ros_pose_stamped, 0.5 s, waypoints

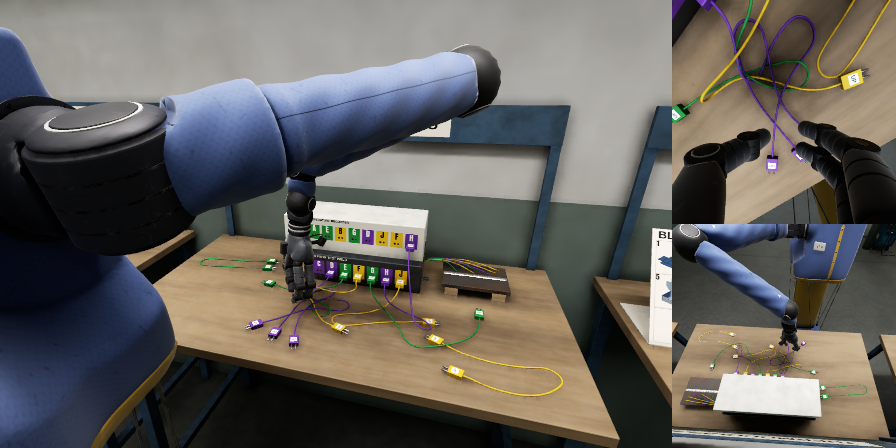R 609 -184 93, -7 9 -99, -70 -71 -2, 33, tips 0 -29 177, 15 27 178, -15 27 178. Base. Camera -222 -562 667, 88 27 -38, 29 -96 -2
pose: {position: {x: 0.6088, y: -0.1845, z: 0.0934}, orientation: {x: -0.924, y: 0.378, z: 0.049, w: 0.028}}
gripper: {position: 0.0334}
thumb: {thumb_x: 0.0000, thumb_y: -0.0288, thumb_z: 0.1769}
index: {index_x: 0.0152, index_y: 0.0274, index_z: 0.1783}
middle: {middle_x: -0.0152, middle_y: 0.0267, middle_z: 0.1784}
base: {forward: 0.0000, left: 0.0000, turn_left: 0.000}

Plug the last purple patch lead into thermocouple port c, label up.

pose: {position: {x: 0.5348, y: -0.1579, z: 0.0835}, orientation: {x: -0.998, y: 0.052, z: 0.021, w: -0.008}}
gripper: {position: 0.0332}
thumb: {thumb_x: 0.0000, thumb_y: -0.0291, thumb_z: 0.1769}
index: {index_x: 0.0152, index_y: 0.0279, index_z: 0.1784}
middle: {middle_x: -0.0152, middle_y: 0.0267, middle_z: 0.1783}
base: {forward: 0.0001, left: 0.0000, turn_left: 0.000}
